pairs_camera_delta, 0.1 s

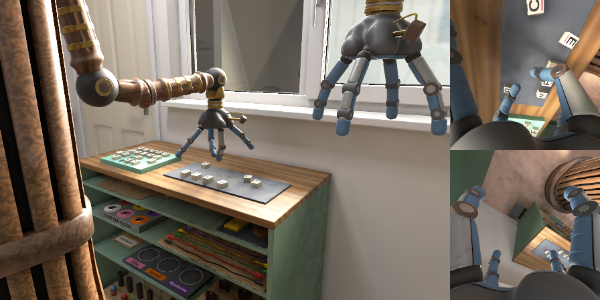R 275 -60 582, 1 96 26, -69 -18 70, 195, tips 0 -110 179, 109 0 179, 0 109 179, -109 0 179. L -33 18 1181, 1 96 27, 34 25 -91, 37, tips 0 29 179, 146 0 157, 0 -28 179, -146 0 157. Base. Camera 419, -1 -96 -26

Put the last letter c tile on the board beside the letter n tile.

R: position x=+0 y=+0 z=+0 | L: position x=+53 y=+12 z=-32 rotation rx=-0.1 ry=+16.5 rz=+4.1 grip=-1 index index_x=+0 index_y=+0 index_z=+0 middle middle_x=+0 middle_y=+0 middle_z=+0 ring ring_x=+0 ring_y=+0 ring_z=+0 | base forward=+0 left=+0 turn_left=+0.0
